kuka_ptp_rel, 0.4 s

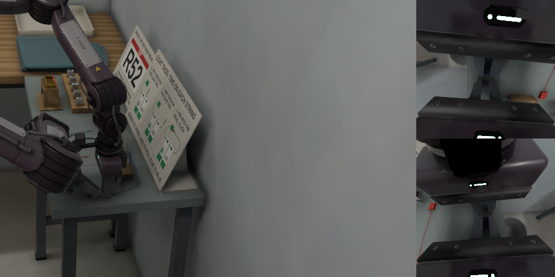R joints 60 14 -103 95 -45 -73 146, 471 33 17, 71 0 -71, 1 -100 0, 13. L joints 91 6 -125 76 -56 8 -18, 503 32 13, 1 -1 -100, -1 100 -1, 15. Torso joints 718. Base. Camera 195 -1424 1050, 31 81 -50, 95 -29 12

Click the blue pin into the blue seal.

R: GRIP(0.0)
L: PTP_REL {A1 0.22, A2 -0.44, A3 0.02, A4 -1.67, A5 -0.31, A6 1.14, A7 -0.97}
